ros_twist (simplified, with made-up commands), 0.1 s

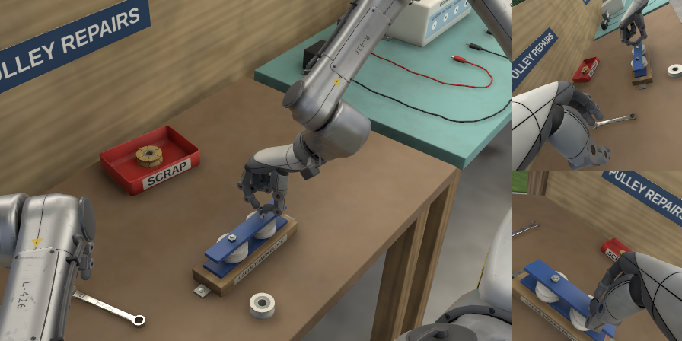R 561 -62 87, 4 14 -99, 99 14 6, 0, tips 18 40 122, 19 63 124, 7 48 68, -11 47 60. L 595 319 178, 0 0 -100, -57 82 0, 43, tips 14 -21 134, 26 -80 135, 7 -81 135, -11 -43 71. Base. Camera 12 628 861, 50 -61 -61, -77 -64 1

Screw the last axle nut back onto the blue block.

right_twist: {linear: {x: 0.001, y: 0.002, z: -0.009}, angular: {x: 0.00, y: 0.00, z: 0.00}}
right_gripper: {position: 0.000}
right_thumb: {thumb_x: 0.000, thumb_y: 0.000, thumb_z: 0.000}
right_index: {index_x: 0.000, index_y: 0.000, index_z: 0.000}
right_middle: {middle_x: 0.000, middle_y: 0.000, middle_z: 0.000}
right_ring: {ring_x: 0.000, ring_y: 0.000, ring_z: 0.000}
left_twist: {linear: {x: -0.003, y: -0.001, z: 0.002}, angular: {x: 0.00, y: 0.00, z: 0.00}}
left_gripper: {position: 0.043}
left_thumb: {thumb_x: 0.000, thumb_y: 0.000, thumb_z: 0.000}
left_index: {index_x: 0.000, index_y: 0.000, index_z: 0.000}
left_middle: {middle_x: 0.000, middle_y: 0.000, middle_z: 0.000}
left_ring: {ring_x: 0.000, ring_y: 0.000, ring_z: 0.000}
cmd_vel: {linear: {x: 0.000, y: 0.000}, angular: {z: 0.00}}
